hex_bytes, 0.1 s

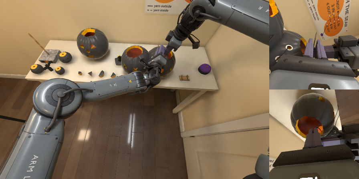R 179 424 462, -19 96 21, -39 12 -91, 4. L 145 411 467, 32 -3 95, 54 -82 -21, 13. Base. Camera 635, 0 89 46, 100 0 0

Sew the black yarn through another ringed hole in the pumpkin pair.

800800800800800800FF18057FC7EF800800800DC7800800800
